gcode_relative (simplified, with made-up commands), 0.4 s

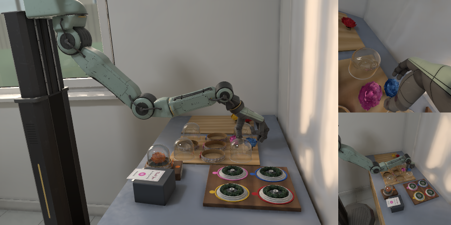R 804 81 60, 0 0 -100, 91 41 0, 72, tips 19 11 149, 31 102 150, 8 102 150, -13 49 80. Base. Camera 750 -1186 550, -22 94 -27, 97 21 -8

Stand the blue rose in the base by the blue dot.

G91 G1 X-0.1 Y0.1 Z-0.8 A0.0 B0.0 C0.0 S72.2
M100 (middle) 0.0 -1.1 0.0
